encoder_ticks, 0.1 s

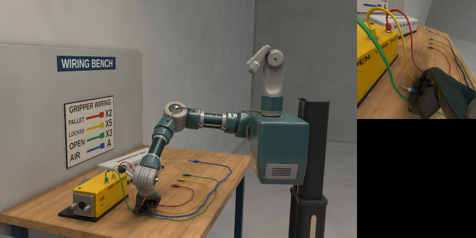R joints 98 1 -124 84 -87 98 17, 523 -19 4, 32 -12 -94, -36 -93 0, 11, tips 18 27 107, 18 64 107, 6 43 73, -9 39 62, -22 40 56. Torso joints 631. Base. Camera 321 1263 575, 5 -99 -16, -100 -5 1
3166,2056,637,2998,1055,3160,2242,11,18,27,107,18,64,107,6,43,73,-9,39,62,-22,40,56,631,0,0,2048

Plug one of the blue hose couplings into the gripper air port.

3162,2052,635,2991,1053,3159,2241,11,17,29,107,18,64,106,6,43,74,-9,39,63,-22,40,57,631,0,0,2048
